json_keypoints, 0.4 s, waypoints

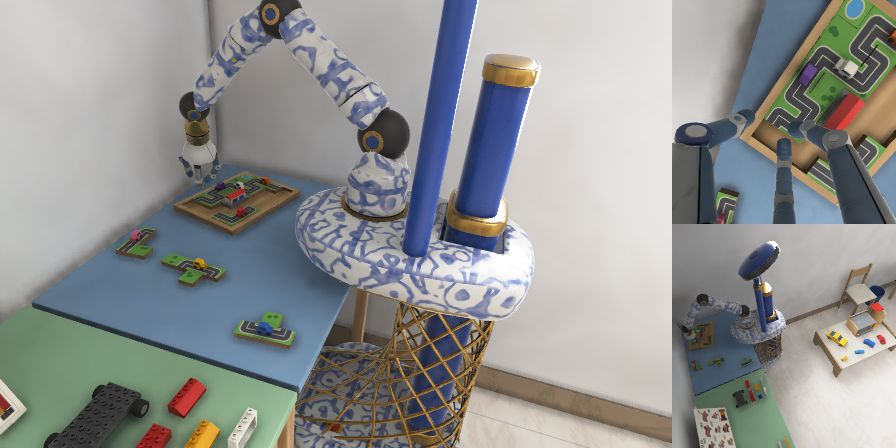R 592 -108 829, 16 -27 -95, -97 14 -20, 32, tips 0 -45 146, 12 7 146, -12 7 146. Base. Camera -117 944 1436, 23 -83 -51, -95 -31 7
{"arm": {"points": [572.3, -75.9, 943.1, 616.9, -111.4, 834.4, 566.2, -104.3, 823.8], "thumb": [0.0, -45.1, 146.4], "index": [11.9, 6.8, 146.5], "middle": [-11.7, 6.8, 146.4]}, "base": [0.0, 0.0, 0.000]}

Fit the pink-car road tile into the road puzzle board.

{"arm": {"points": [586.7, 80.3, 942.7, 638.4, 51.1, 835.2, 586.9, 50.1, 823.6], "thumb": [0.0, -45.5, 145.6], "index": [11.9, 6.7, 146.4], "middle": [-12.2, 6.9, 146.3]}, "base": [0.0, -0.1, 0.000]}
